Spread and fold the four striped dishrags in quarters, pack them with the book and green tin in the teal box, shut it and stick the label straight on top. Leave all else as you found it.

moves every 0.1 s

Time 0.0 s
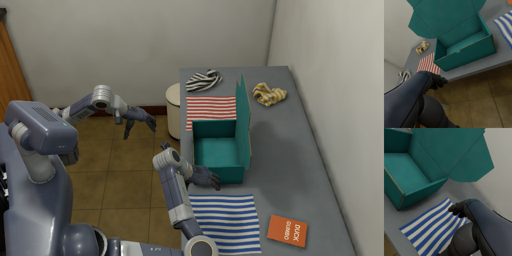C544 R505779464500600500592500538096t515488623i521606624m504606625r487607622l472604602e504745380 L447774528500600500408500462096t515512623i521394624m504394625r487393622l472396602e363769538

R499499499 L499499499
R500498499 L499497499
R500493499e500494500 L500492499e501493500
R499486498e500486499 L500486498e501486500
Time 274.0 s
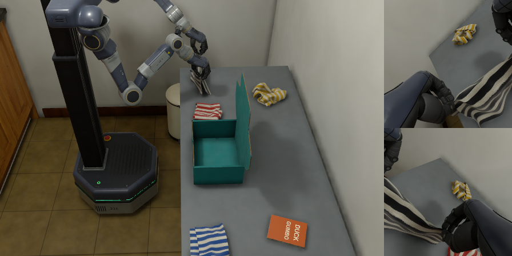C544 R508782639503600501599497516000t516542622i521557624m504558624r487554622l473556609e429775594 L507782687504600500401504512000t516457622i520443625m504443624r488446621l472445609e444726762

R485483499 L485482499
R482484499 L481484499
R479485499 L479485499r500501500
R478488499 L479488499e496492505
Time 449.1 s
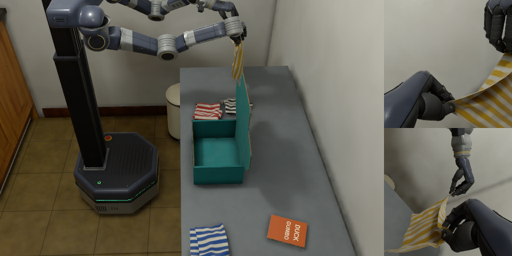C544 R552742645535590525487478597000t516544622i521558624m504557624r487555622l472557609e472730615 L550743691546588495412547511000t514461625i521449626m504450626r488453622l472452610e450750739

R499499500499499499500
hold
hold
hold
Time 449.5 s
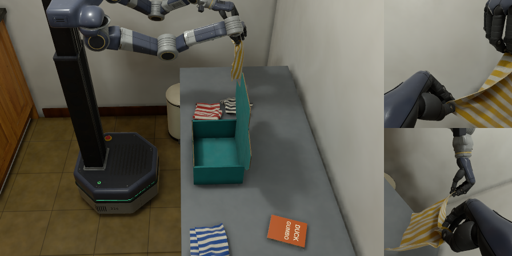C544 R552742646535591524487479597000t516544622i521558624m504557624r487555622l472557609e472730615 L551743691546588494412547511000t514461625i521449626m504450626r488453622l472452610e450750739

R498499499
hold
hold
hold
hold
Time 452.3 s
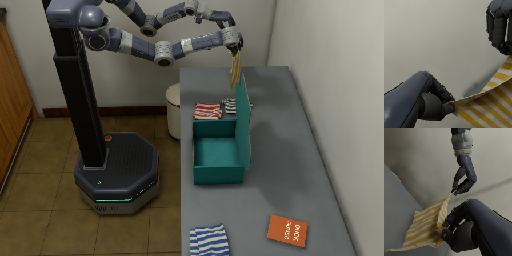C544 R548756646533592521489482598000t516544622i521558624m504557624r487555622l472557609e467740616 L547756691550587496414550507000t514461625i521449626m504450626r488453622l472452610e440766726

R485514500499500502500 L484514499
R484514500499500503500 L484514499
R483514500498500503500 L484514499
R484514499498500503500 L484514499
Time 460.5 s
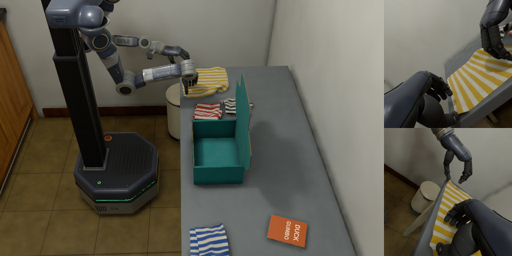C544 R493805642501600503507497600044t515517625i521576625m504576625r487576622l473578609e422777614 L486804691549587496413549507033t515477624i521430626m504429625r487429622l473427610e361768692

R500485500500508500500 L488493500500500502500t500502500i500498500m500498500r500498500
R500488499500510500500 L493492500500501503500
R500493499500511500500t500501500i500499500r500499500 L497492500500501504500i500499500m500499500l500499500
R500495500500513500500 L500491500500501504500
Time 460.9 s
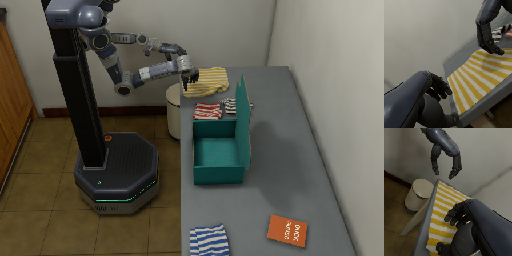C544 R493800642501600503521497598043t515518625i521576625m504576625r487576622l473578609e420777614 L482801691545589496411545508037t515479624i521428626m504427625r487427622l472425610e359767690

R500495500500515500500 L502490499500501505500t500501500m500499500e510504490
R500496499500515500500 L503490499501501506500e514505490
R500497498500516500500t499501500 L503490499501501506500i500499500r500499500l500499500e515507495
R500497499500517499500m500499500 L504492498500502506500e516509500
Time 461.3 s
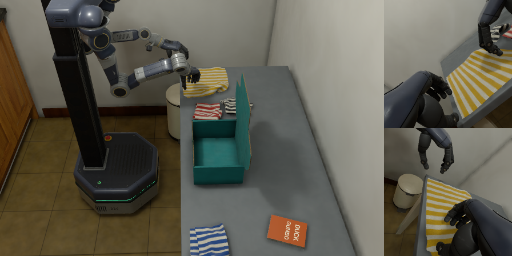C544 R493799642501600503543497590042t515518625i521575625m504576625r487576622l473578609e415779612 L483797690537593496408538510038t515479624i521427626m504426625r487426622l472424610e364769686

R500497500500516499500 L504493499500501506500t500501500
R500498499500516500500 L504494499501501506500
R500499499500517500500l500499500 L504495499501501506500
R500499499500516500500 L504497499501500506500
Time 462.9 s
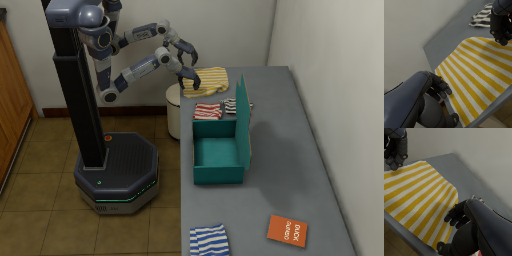C544 R495801640504600501598496520041t515519625i521575625m504575625r487575622l473577609e402781603 L493801689505600499401505512039t514480624i521426626m504426625r487426622l472424610e394780704

R499501499500505500500 L502503499500500501500
hold
hold
hold
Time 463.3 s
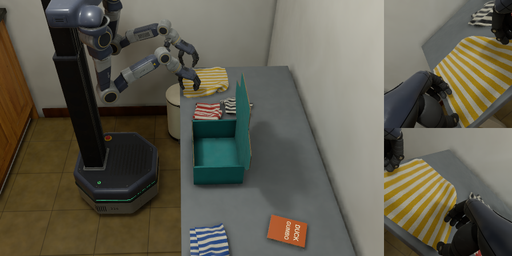C544 R495802640504600501599496516041t515519625i521575625m504575625r487575622l473577609e402781603 L493802688504600499401504512039t514480624i521426626m504426625r487426622l472424610e395781705

R500502500500499500500 L498501500
R500504499500498500500 L497503499501499500500
R500505498500497500500 L496505498501498500500
R501506498500497500500 L495507496500498500500
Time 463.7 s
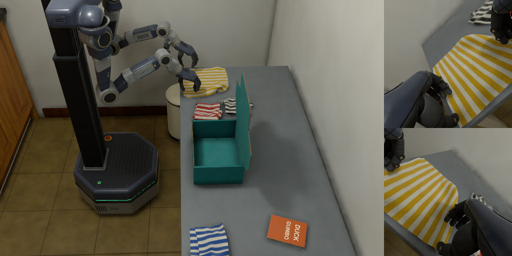C544 R495804639503600501598497519041t515519625i521575625m504575625r487575622l473577609e402781603 L492803688504600500401504510039t514480624i521426626m504426625r487426622l472424610e393780704

R501508499500497500500 L496508497
R500508499 L497508499500499500500
R500508500 L498509500
R499508500 L499508500
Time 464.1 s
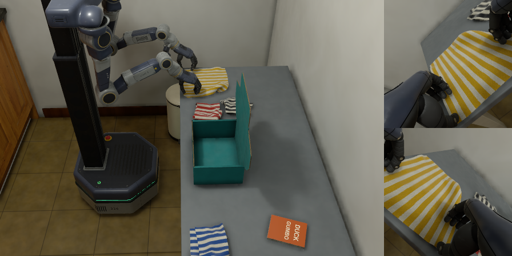C544 R496808639503600501598497521041t515519625i521575625m504575625r487575622l473577609e401781602 L492807687504600500400504509039t514480624i521426626m504426625r487426622l472424610e391780702

R499506500 L499506500
R499504500 L499505500
R499503500
R499501500
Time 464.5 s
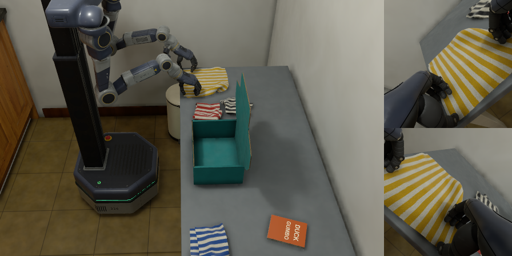C544 R496809639503600501598497521041t515519624i521575625m504575625r487575622l473577609e400781601 L492809687504600500400504509039t514480624i521426626m504426625r487426622l472424610e390780701

hold
Rt501500500
hold
R499501500 L499501500
R499502500
L499501500
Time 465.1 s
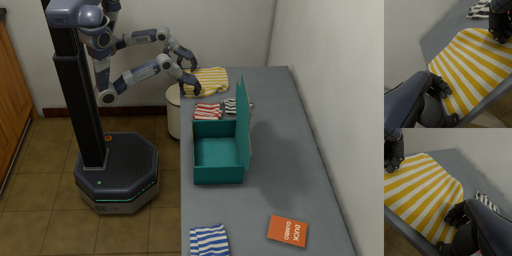C544 R496809639503600501598497521040t515519624i521575625m504575625r487575622l473577609e400781601 L491809687504600500400504509039t514480624i521426626m504426625r487426622l472424610e390780701

Rt501503500i500496500m500497500r500497500l500497500 L500502500t501498500i500503500m500502500r500502500l500502500
R500503500t501505500i500498500m500499500r500495500l500494500 Lt501495500r500507500l500506500
Rt501511498i500495499m500498499r500495500 Lt501489499i500506499m500503499
Rt502516497i499493499m500496499r500496500l500496500 Lt501485497i500508498m500504499r500505500l500505500
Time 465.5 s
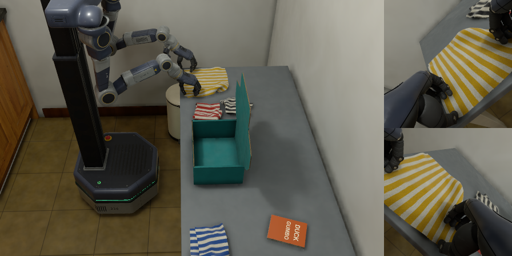C544 R495810639503600501598497521031t515526623i521570625m504573625r487570622l472572609e401781601 L491810687504600500400504509029t515474624i521431625m504429625r487432622l472429610e390780701

Rr500497500 Lt501487497i500507498m500504499r500503500l500504500
Rt501509498i500495499m500496499r500497500l500497500 L500502499t501491498i500505499m500504499r500503500l500504500
Rt500505499i500496499m500496500r500497500l500496500 Li500503500m500504500r500503500l501503500
R498501499r500497500 L498501500t500499500r500503500l501503500
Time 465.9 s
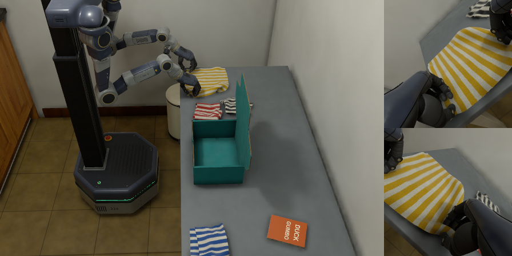C544 R496810639503600501598497521013t516537621i521564624m504567624r487566622l472568609e400781601 L492810687504600500400504509012t516463621i521438624m504434624r487436622l472434610e390780701

R498502500t500501500i500498500r500497500l500497500 L498501500t499502501r500503500l500503500
Rt499498502i500500501r500497500l500498500 L499502500t499504502i500499501r500503500
Rt499496502i500501501l500498500 Lt499505502l500502500
R499503500t499495502r500498500l500498500 L499503500r500502500l500502500
Rm500499501r500498500l500498500 Lt499505502m500501501r500502500
R499504499t499494502l500498500 Ll500502500
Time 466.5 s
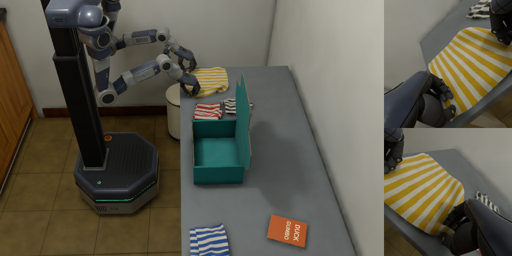C544 R496810639504600501598496521012t516537622i521563624m504565625r487561622l472563609e400781601 L492810687504600500400504509013t516464623i521438625m504436625r487440622l472438610e390780701

Ri500502501 Lt499506502
Rt499493502r500501500l500501500 L498503500i500499500r500499500l500499500
R498504499t499494502i500499501m500498501r500502500l500503500 Li500498500m500499500r500497500l500497500
Rt500498501m501500500r500499500l500499500 Lt500499500i500501500m500501500r500501500l500500499
R498504499t500504499i500497499m500498499 Lt500494498i500504499m500502499r500501500
R498504499t501509498i500494498m500497499r500497500l500497500 Lt501491497i500506499m500504499
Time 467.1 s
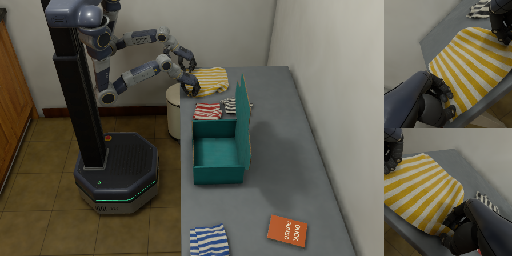C544 R496810639504600501598496521012t515536623i520562625m504564625r487561622l472563609e400781601 L492810687504600500400504509011t515463622i521438625m504437625r487440622l472438609e390780701

L499502500
Rt501506498m500498500 L499502500i500503499r500501500
Rt500504499i500497499m500498500r500499500l500499500 Lt500496499i500503499l500501501
Rt500504499r500499500l500498500 L498503500m500501500
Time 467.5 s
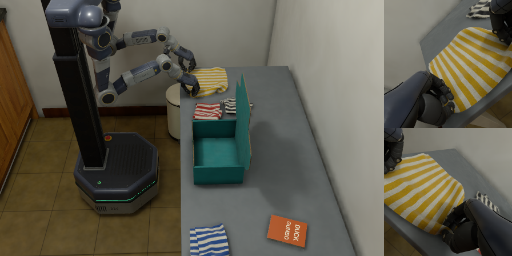C544 R496810639504600501598496521002t516543621i520559624m504561624r487559622l472561609e400781601 L492810687504600500400504509003t516458621i521441624m504439624r487441622l472439609e390780701

Lr500501500
Ri500496499m500498500r500499500
Rt500504499r500499500 Li499504499m500502500l500501500
R499504499
Rr500499500l501499500
Rt500505498i500495499m500498500 Lt500496499r500501500
R499503499r500499500
hold
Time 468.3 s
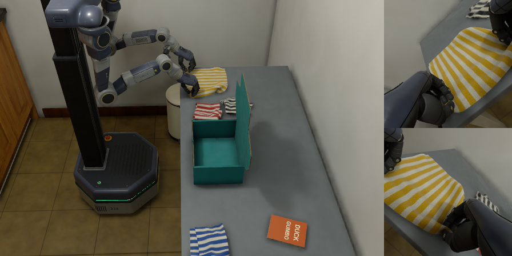C544 R496810639504600501598496521001t516543622i521559624m504559624r487557622l473559609e400781601 L492810687505600500400505509001t516457621i520441624m504440624r487443622l472440610e389780701

Rr500499500l500499500
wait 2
R498501499 L499501501i500504499l500501500
R498499499 L499499500m500502500
R499495499 L500496500500501501500
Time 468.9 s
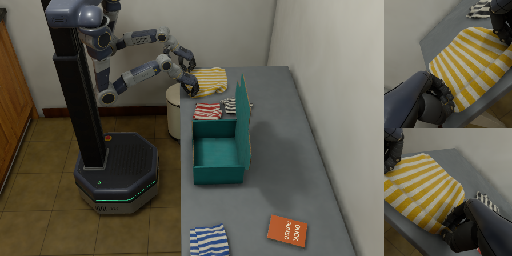C544 R496810639503600501598497521001t516543622i521558624m504559624r487556622l473558609e400781601 L492810687504600500400504509000t517456621i520441624m504440624r487443622l472441610e390780701

R500491500500501500500t500506498i500495499 L500492500i500504499r500501500
R501488500500502500500m500498499 L500488500500501500500t500496499i500504499
R500487500r500499500 L500486500500501500500m500501500l500501500
R501485500500501500500i500495498l500499500 L501485500500501501500i500504499r500501500
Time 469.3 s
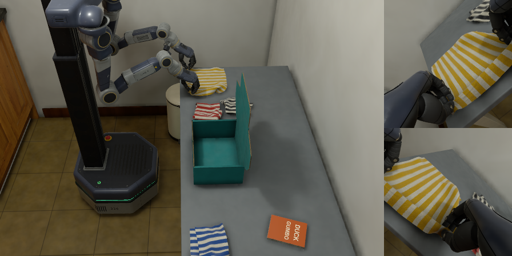C544 R496805639503600501598497519001t516543622i521558625m504559624r487556622l473558609e402781603 L492805687503600500401503510000t516456621i521442624m504442624r488444622l472442610e392780703

R501484499t500507498m500498500 L502483500500501501500i500505499m500502500
R501482499500501500500 L502482500500501500500t500495499r500501500
R502480500 L502480500r500501500l501501500
R502479500i499494498m500497499r500499500 L503479499t500494498i500506498m500502499r500501500
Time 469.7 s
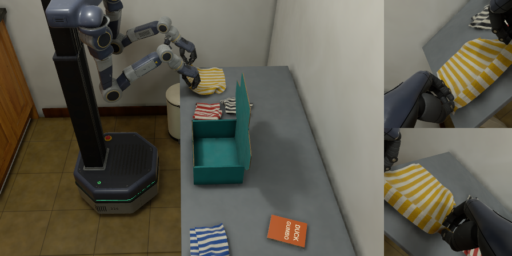C544 R497796639503600501598497518000t516544622i521559625m504559625r487555622l473557609e405780606 L494796687503600500401503511000t516456622i521442625m504443625r488445622l472443610e398781707

R503478500t500507497i499493498 L505479500r500502500l500502500
R504478500l500499500 L506478500t500494498m500503499
R504478500 L506478500
R504478500 L505478500
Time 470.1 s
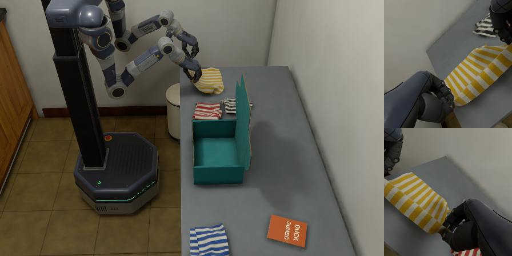C544 R499787639503600501598497518000t516543622i521558625m504558625r487554622l473556609e410779611 L496787687503600500401503511000t516456622i521442625m504444624r488447622l472444610e408780712

R504478500 L505478500i499507498
R503478500 L505478500t500493497
R503479500 L504479500l500501500
R502479500 L502479500
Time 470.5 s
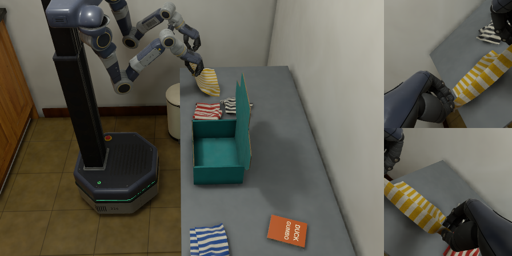C544 R501777639503600501598497518000t516543622i521558625m504558625r487554622l473556609e417777617 L499778687503600500401503511000t516456622i521443625m504444624r488447622l472445610e418778717

R500478500 L501478499r500501500
R498477499 L499477499
R497475499 L497476500e523490510
R495475500 L496475500
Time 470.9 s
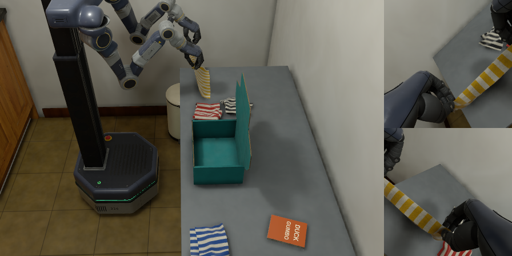C544 R500767639503600501598497518000t516543622i521558625m504558625r487554622l473556609e423774622 L498767687503600500401503511000t516456622i521443625m504444624r488448622l472445610e427774720

R493475500e513490515 L495475500
R491477499 L494476499
R490480499 L492480499
R489485499 L490485499
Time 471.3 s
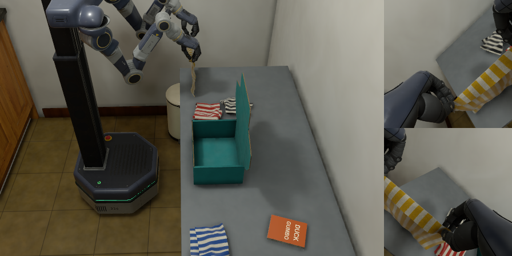C544 R497758639503600501598497518000t516543622i521558625m504558625r487554622l473556609e427771627 L496758687503600500401503511000t516456622i521443625m504444624r488448622l472445610e435770722

R488490499 L489490499
R483493499 L485493499
R479495499 L480494499
R476496499 L476495498e498499509
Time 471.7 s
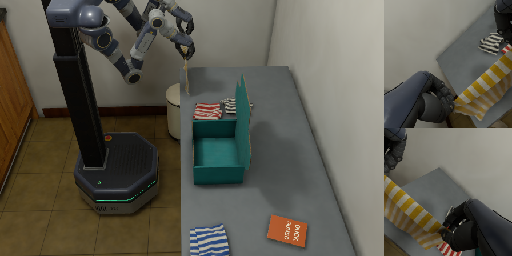C544 R489755639503600501598497518000t516543622i521558625m504558625r487554622l473556609e427771627 L489755687503600499401503511000t516456622i521443625m504444624r488448622l472445610e436770722

R475497499 L474497498e500489530
R476500499 L475500499e498487536
R477503499 L477504500e494491527
R478508498 L478509499e486502512
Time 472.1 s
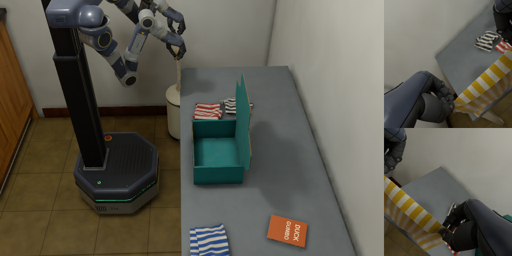C544 R479755639503600501598497518000t516543622i521558625m504558625r487554622l473556609e422774625 L478756687503600500401503511000t516456622i521443625m504444624r488448622l472445610e435766734

R480513498500500501500 L481513499e478511500
R487515499 L487514498e475514495
R494516499 L494515499e474512493
R498516499 L498516499
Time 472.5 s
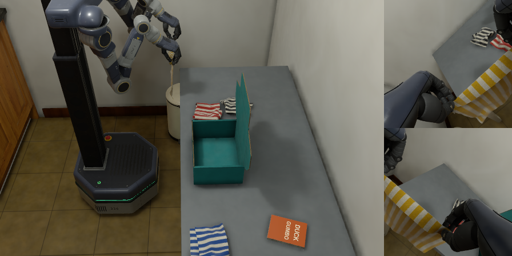C544 R474762638503600500598497518000t516543622i521558625m504558625r487554622l473556609e414778618 L474762687503600499401503511000t516456622i521443625m504444624r488448622l472445610e424771733

R500516500 L499516499
R500515500 L499515500
R499513499 L499513500
R499511499 L499511500
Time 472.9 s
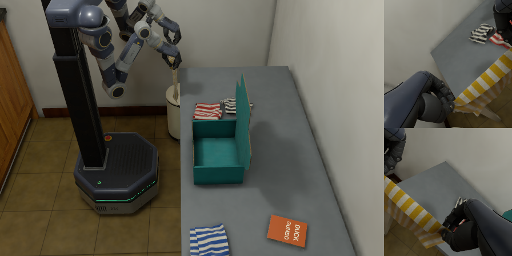C544 R474769638502600500598498518000t516543622i521558625m504558625r487554622l473556609e408780611 L474769687503600499401503511000t516456622i521443625m504444624r488448622l472445610e412776729

R499510500 L499510499
R499509500 L499509499
R499506500 L499506500
R499503499 L499503500
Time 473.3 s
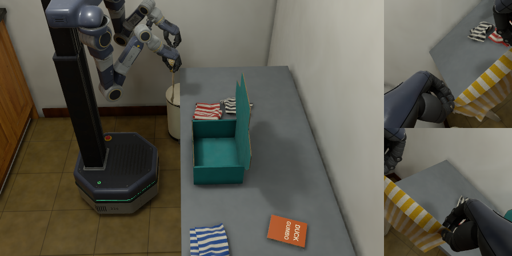C544 R474772638502600501598498518000t516543622i521558625m504558625r487554622l473556609e405780607 L474772687503600499401503511000t516456622i521443625m504444624r488448622l472445610e405778724

hold
hold
hold
hold
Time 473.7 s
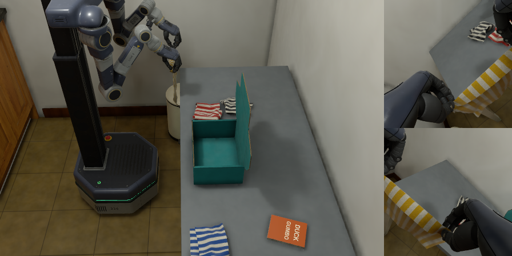C544 R475773638502600501598497518000t516543622i521558625m504558625r487554622l473556609e405781607 L474773687503600500401503511000t516456622i521443625m504444624r488448622l472445610e405778723

hold
R499502500 L499502499
R500504500 L499504500
R500507500500500499500 L500507500e491502495
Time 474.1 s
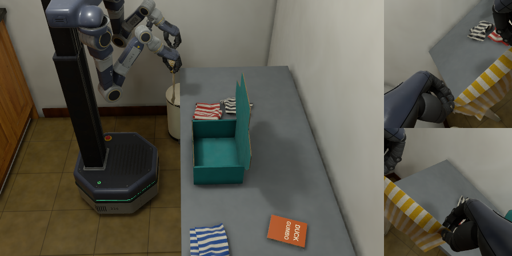C544 R475774638503600501598497518000t516543622i521558625m504558625r487554622l473556609e404781606 L474774687503600499401503511000t516456622i521443625m504444624r488448622l472445610e403779721

R501509500 L502508500e489502493
R503510500 L503510500
R504511500 L504511500e489500497
R506512500 L505512500e493499505
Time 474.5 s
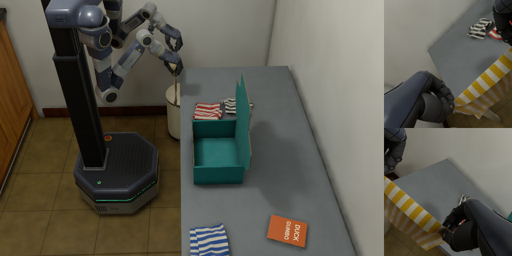C544 R477779639503600500598497518000t516543622i521558625m504558625r487554622l473556609e402781602 L476779687503600499401503511000t516456622i521443625m504444624r488448622l472445610e398779719

R508512500 L507512500e497499508
R511511500 L510511500e499500501
R514510500 L513511500500501499500e500501493
R516509500 L516510500e505502492
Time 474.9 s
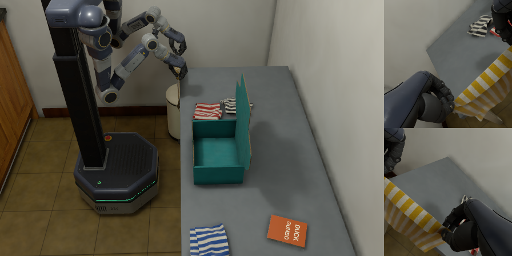C544 R482784639503600501598497518000t516543622i521558625m504558625r487554622l473556609e402781602 L481784687503600500401503512000t516456622i521443625m504444624r488448622l472445610e397779720

R517509500500500499500 L518508500e510502495
R518507500 L518507500e514499505
R518505500 L517506501e517496515
R517505501 L518504501e519494518
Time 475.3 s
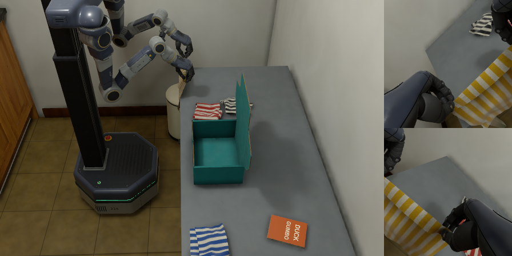C544 R491787639504600500598496518000t516543622i521558625m504558625r487554622l473556609e405781606 L489787687503600500401503512000t516456622i521443625m504444624r488448622l472445610e403779722

R517505501 L518504500e520494517
R518504500 L517504500e519494515
R518503500 L517504501e518493513
R518503500 L518503500
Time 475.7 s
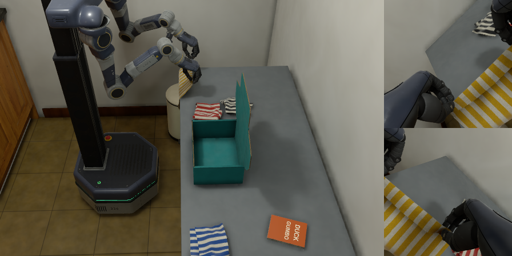C544 R499789639504600500598496518000t516543622i521558625m504558625r487554622l473556609e409780611 L498789687503600500401503512000t516456622i521443625m504444624r488448622l472445610e412776729

R518503500 L519502500
R518502500 L519502500
R518502500 L518503500
R518502500 L518503500
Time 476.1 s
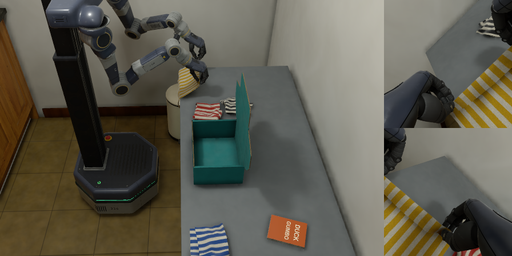C544 R508791639503600500598497518000t516543622i521558625m504558625r487554622l473556609e414778615 L507791687503600500401503512000t516456622i521443625m504444624r488448622l472445610e420773732

R518502500 L518502500
R518502500 L518502501
R518502500e512494512 L518502501
R518502500 L518502500
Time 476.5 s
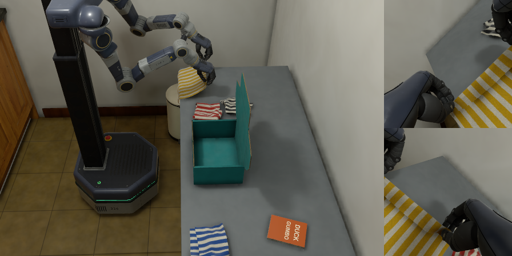C544 R516792640504600500598496518000t516543622i521558625m504558625r487554622l473556609e420776619 L515792688503600500401503512000t516456622i521443625m504444624r488448622l472445610e427770734

R518502501 L518502500
R518502499 L517502500
R518502499 L518501500
R517501500 L517501500
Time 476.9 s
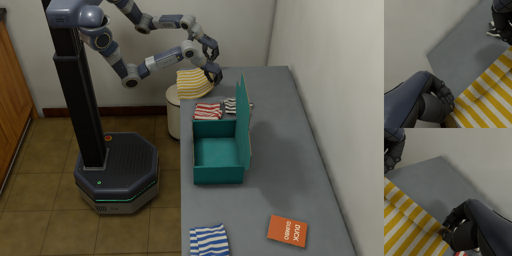C544 R525793640503600500598496518000t516543622i521558625m504558625r487554622l473556609e426773622 L524793688503600500401503512000t516456622i521443625m504444624r488448622l472445610e433767734

R516501500 L516501500e515490502
R514501500 L514501500
R512500500 L512500500
R510500500 L510500500
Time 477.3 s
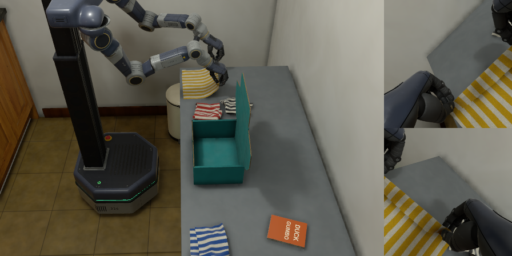C544 R532794640504600500598496518000t516543622i521558625m504558625r487554622l473556609e431770624 L530794688503600500401503512000t516456622i521443625m504444624r488448622l472445610e439763735

R508500500 L508500499
R506500499 L506500500
R504499499 L504500500
R502499500 L502499499
